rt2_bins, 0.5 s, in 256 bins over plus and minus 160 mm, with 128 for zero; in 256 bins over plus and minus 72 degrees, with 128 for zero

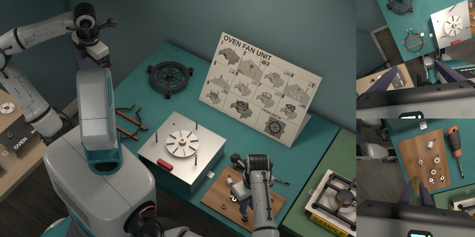R 372 -315 937, 0 0 -100, 97 -23 0, 26. L 249 277 1184, 0 0 -100, 0 -100 0, 128. Base. Camera -348 -733 2419, 43 45 -79, 73 -69 1

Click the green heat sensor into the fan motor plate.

0 128 127 105 128 128 128 204 128 128 128 128 128 128 0 128 128 128
